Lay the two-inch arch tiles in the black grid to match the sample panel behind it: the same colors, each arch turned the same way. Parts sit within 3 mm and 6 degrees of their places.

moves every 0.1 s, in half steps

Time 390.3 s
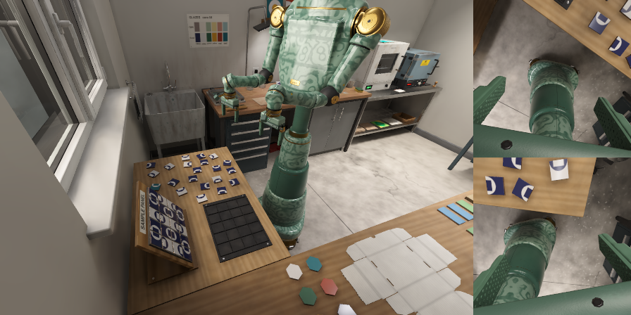C536 R493647548500600500435499576110e549597594 L544639472501600501435500576110e612592495

hold
R500504500 L500504500
R500514500e507516492 L500514500e500514500
R502528501e512532485 L500528500e499532502
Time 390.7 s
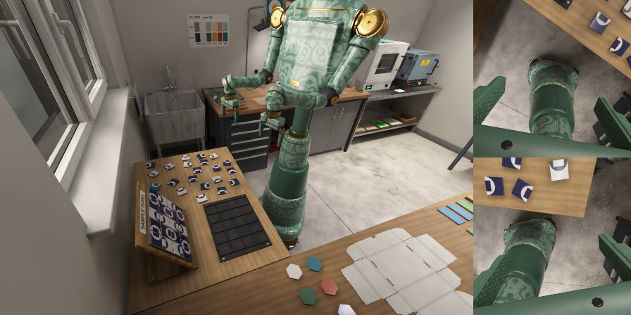C536 R493650548500600500436500576110e549598593 L544642472501600501435500576110e612593495

R502540501e514542486 L502540501e502542501
R500550500e508542488 L502550501e503542497
R500550500e508542490 L500550500e503542497
R500542500e508542490 L500542500e500542500
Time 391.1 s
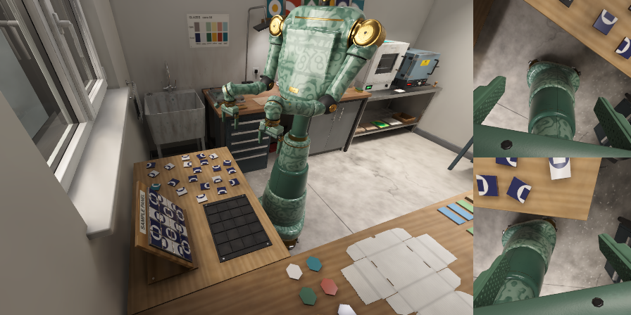C536 R493660548500600500436500576110e551607591 L544652472501600501435500576110e612602494

R500540500e508542490 L500540500e500542500
R500540500e508542490 L502542501e500542500
R500540500e508542490 L502540501e500542500
R500540500e508542490 L500540500e500542500
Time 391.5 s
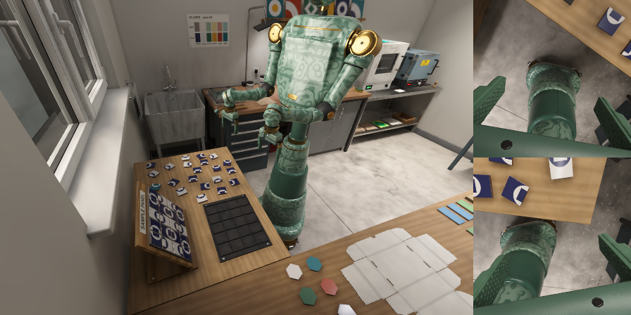C536 R493670548500600500435500576110e553616589 L544661472501600501435500576110e612611494

R502540501e508542488 L500540500e500542500
R502540501e509542486 L500540500e500542500
R500540500e511540483 L500540500e500542500
R500532500e513540477 L500532500e499542504
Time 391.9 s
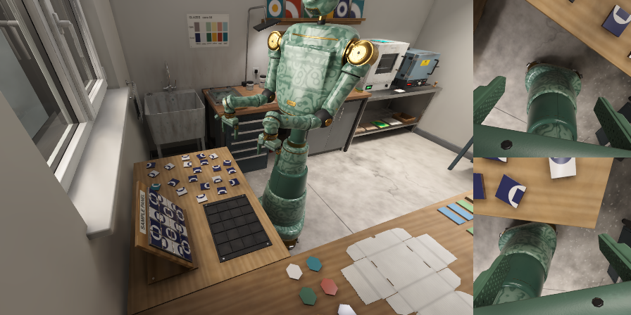C536 R493679548500600500436500576110e555625586 L544670472501600501435500576110e612620494

R500518500e514530473 L500518500e496534505
Re512512479 L502506501
hold
hold
